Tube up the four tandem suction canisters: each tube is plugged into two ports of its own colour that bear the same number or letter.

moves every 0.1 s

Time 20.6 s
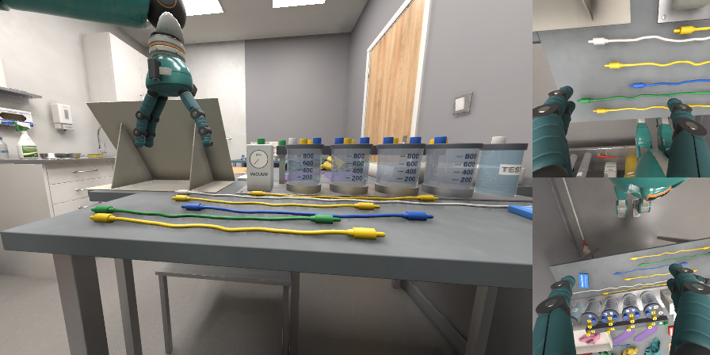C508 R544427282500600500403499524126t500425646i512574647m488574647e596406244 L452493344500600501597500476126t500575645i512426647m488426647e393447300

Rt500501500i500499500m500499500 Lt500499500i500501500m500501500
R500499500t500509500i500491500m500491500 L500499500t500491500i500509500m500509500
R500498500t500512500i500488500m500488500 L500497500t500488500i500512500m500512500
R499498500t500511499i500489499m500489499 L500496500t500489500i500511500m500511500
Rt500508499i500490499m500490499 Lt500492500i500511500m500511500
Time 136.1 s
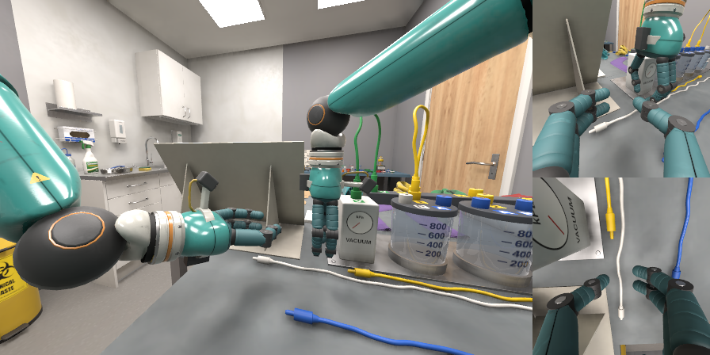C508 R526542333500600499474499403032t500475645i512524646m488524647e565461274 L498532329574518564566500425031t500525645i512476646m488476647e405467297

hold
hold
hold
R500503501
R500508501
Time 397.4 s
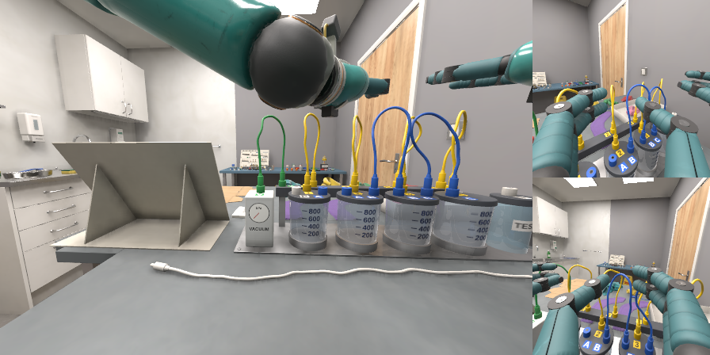C508 R578465332484478596598488514032t500475646i512524646m488524647e628458217 L540469341563486577578504437038t500529645i512473647m488473647e439444298

R502468473512498499500 L497457488503503495500
R502475478511498500500 L498465489503503496500e490483492
R502483486508498500500 L498476493502502497500e493488494
R502490492505499500500 L499486497501501498500e496493496
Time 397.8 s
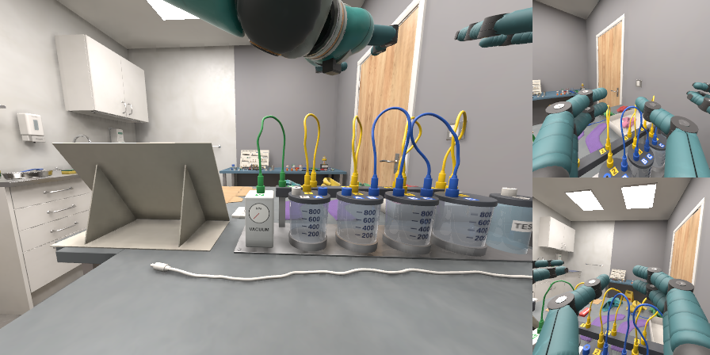C508 R579455323481465592598485515032t500475646i512524646m488524647e630457209 L539456337564480574576502435038t500529645i512473647m488473647e434437295

L500495499
R500499499 L500498500
hold
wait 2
B500501501
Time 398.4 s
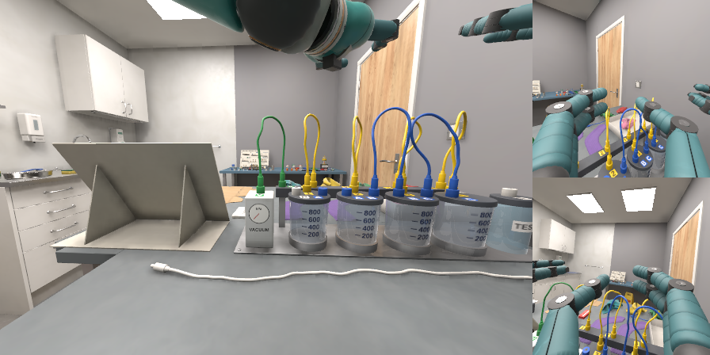C508 R579455322481464591598485515032t500475646i512524646m488524647e630457208 L539455337564479574575502434038t500529645i512473647m488473647e434436295

B499503502
B498506504
B498508505
B497510507
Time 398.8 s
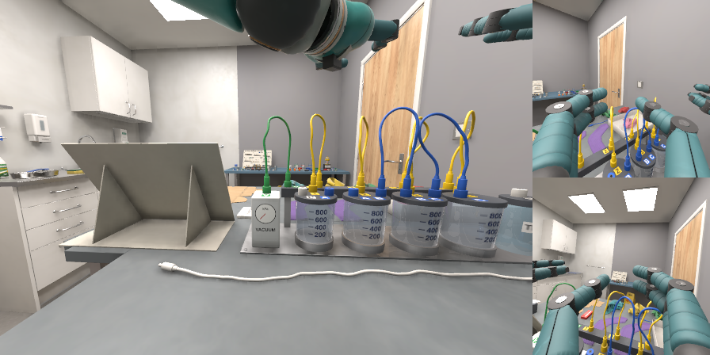C508 R579455322481464591598485515032t500475646i512524646m488524647e630457207 L539455337564479574576502434038t500529645i512473647m488473647e435436295

B496513508
B496515509
B495517511
B494519513
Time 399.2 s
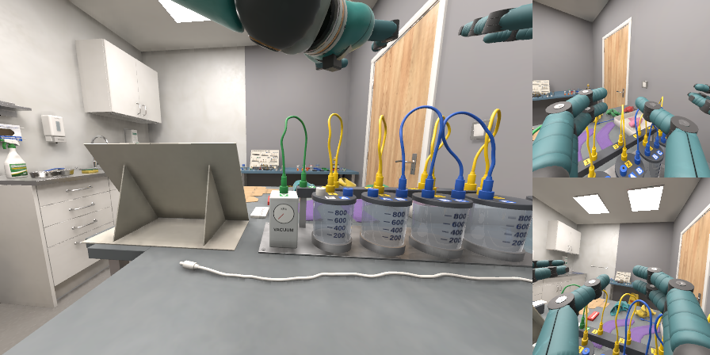C508 R579455322481464591598485515032t500475646i512524646m488524647e631457207 L539455337564480574576502434038t500529645i512473647m488473647e435436295

B494521514
R499500500 B494522515
B493524516
B492527517
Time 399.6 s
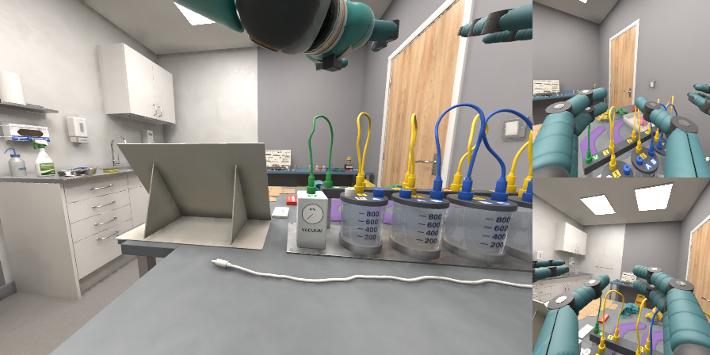C508 R579455322481464591598485515032t500475646i512524646m488524647e631457207 L539455337564480574575502434038t500529645i512473647m488473647e436436295

B491529518
B491530520
B490531521
B490532521
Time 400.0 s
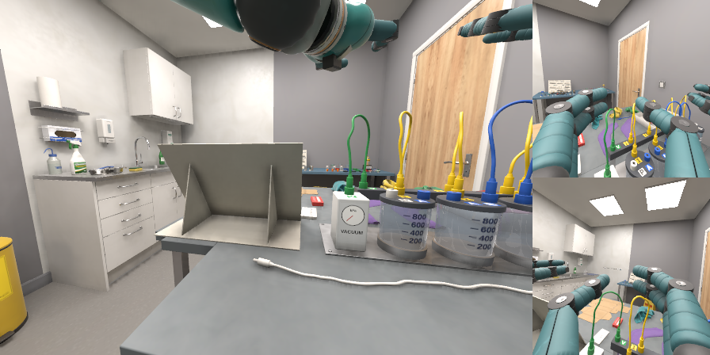C508 R579455322481464591598485515032t500475646i512524646m488524647e632457207 L539455337564480574575502434038t500529645i512473647m488473647e436436295

B490534522
B490535523
B489536524
B488537525
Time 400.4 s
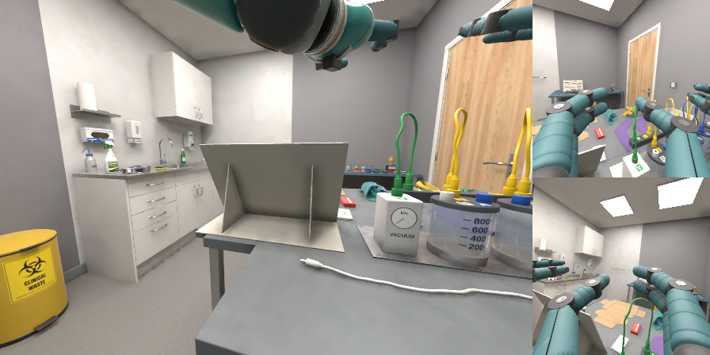C508 R579455322481464591598485515032t500475646i512524646m488524647e632457207 L539455337564480574575502434038t500529645i512473647m488473647e437436295

B488538525
B488538525
B488539525
B488539526
